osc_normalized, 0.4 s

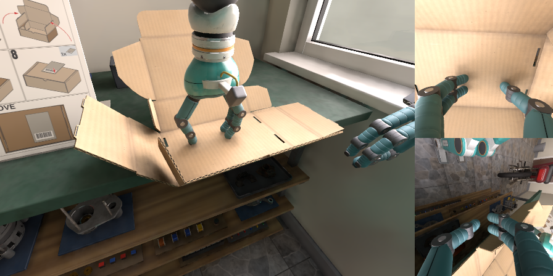R 263 -367 824, 25 67 -70, 5 71 70, 12, tips 0 -15 146, 12 14 146, -12 14 146. L 442 -177 820, 6 -1 -100, 8 100 -1, 56, tips 0 37 146, 12 -35 146, -12 -36 147. Base. Head -27 38. Camera 183 -39 1036, 70 -36 -61, -45 -89 0

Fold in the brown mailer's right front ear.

[0.323, 0.002, 0.110, 0.000, 0.000, 0.000, 0.80, 0.000, 0.000, 0.000, 0.000, 0.000, 0.000, 0.000, 0.000, 0.000, 0.000, 0.000, 0.000, 0.000, 0.000, 0.000, 0.09, 0.000, 0.000, 0.000, 0.000, -0.008, 0.002, 0.000, 0.000, 0.000, 0.000, 0.000, 0.000, 0.000, 0.000]
